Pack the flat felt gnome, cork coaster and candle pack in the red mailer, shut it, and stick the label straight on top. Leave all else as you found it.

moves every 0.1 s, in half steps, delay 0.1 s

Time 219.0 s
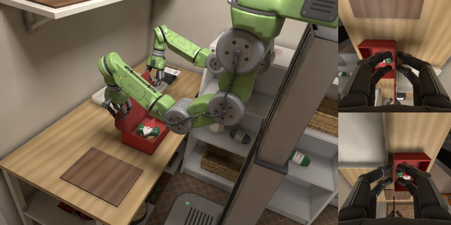C535 R498660535491598480592500461004t518490647i518510647m482510647r482490647e569605507 L467660467509597521409500542007t519510647i518488646m482489647r482511647e527618417

R502498498500502502500t500505500i500494500m500494500r500506500 Lt500495500i500504500m500505500r500495500
R506498495500512502500t500505500i500494500m500494500r500506500 L508500497500490500500t500495500i500504500m500505500r500495500
R512498495500524500500t500505497i500491496m500491496r500509496 L512498495500476500500t500499500i500504500m500505500r500495500
R513498493498532500500t500511493i500483490m500483490r500517490 L513498495500468500500t500499499i500501500m500502499r500498499
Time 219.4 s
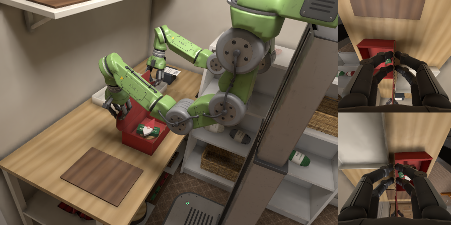C535 R500660535488597481586500450000t518492647i518507647m482508648r482493647e572606506 L469660466507597522405500531001t519508647i518491647m482491648r482508647e529619416

R513498491500538500500t500516490i500478486m500476485r500522486 L514500497500462500500t500492496i500508496m500511495r500491495
R511498491500540500500t500516492i500480489m500477487r500520488 L516500496500460500500t500485493i500516492m500519490r500483491
R511500489500538500500 L516498498500462500500t500482491i500520489m500524487r500479489
R511500489500538500500t500515493 L514498499500462500500r500480489
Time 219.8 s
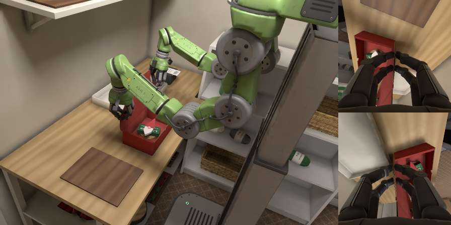C535 R501660533484597484571501430000t518492646i518506646m482507646r482494646e577609503 L471660466501597522400500506000t519506647i518493645m482492647r482505646e534620414

R511498487498538500500 L514498501502462500500m500524487r500481490
R511498487498540500500 L516498500502462502500
R510500485500540502500 L516498502502460502500
R508500485500538502500 L518500502502460502500
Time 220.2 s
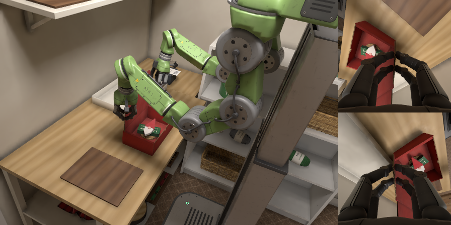C535 R503660531479597490548501412000t518492646i518506646m482507646r482494646e582612499 L474660466494597522403499478000t519506646i518493645m482492647r482505646e539621411

R508498483500538502500 L518500502502462502500
R508500483500540504500 L519502504502462502500
R508500483501540506500 L519500506504462504500
R508500483501538506500 L519500506504462504500
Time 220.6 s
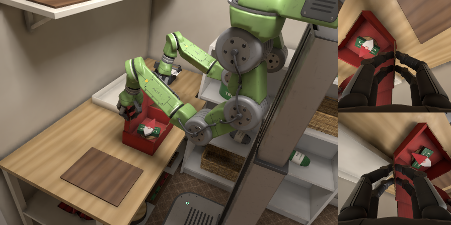C535 R505660528475597497520502402000t518492646i518506646m482507646r482494646e588615495 L477660467486597521413498451000t519506646i518493645m482493647r482506646e545622409

R510500481501538506500 L519502504504462504500
R510502481499538508500 L521504504507462505500
R510504481499536510500 L521504506507462507500
R510504481501536512500 L523504506507464509500
